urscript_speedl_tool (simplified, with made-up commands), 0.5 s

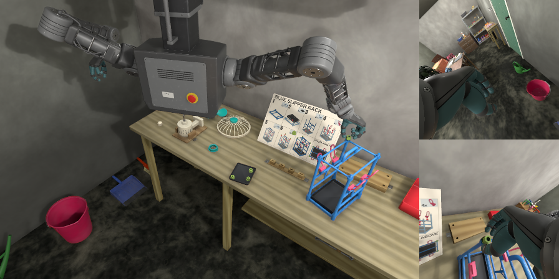R 605 781 966, 0 100 0, 100 0 -1, 29, tips 15 25 124, 24 69 125, 6 69 125, -10 40 66. L -586 625 1309, -1 100 0, 56 1 83, 26, tips 15 -26 124, 24 -68 126, 6 -67 125, -10 -40 66. Base. Camera 1078, -2 63 78, 100 3 0

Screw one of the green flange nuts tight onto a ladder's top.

right: speedl(in_tool([0.000, 0.000, 0.002, 0.00, 0.00, 0.08]), a=5)
right: rq_move(216)
right: set_thumb([0.001, 0.013, 0.000])
right: set_index([0.000, -0.014, 0.000])
right: set_middle([0.000, -0.016, 0.000])
right: set_ring([0.000, -0.001, 0.003])
left: speedl(in_tool([0.000, 0.000, 0.000, 0.00, 0.00, 0.00]), a=5)
left: rq_move(184)
left: set_thumb([0.000, 0.000, 0.000])
left: set_index([0.000, 0.000, 0.000])
left: set_middle([0.000, 0.000, 0.000])
left: set_ring([0.000, 0.000, 0.000])
set_base([0.000, 0.000, 0.000])
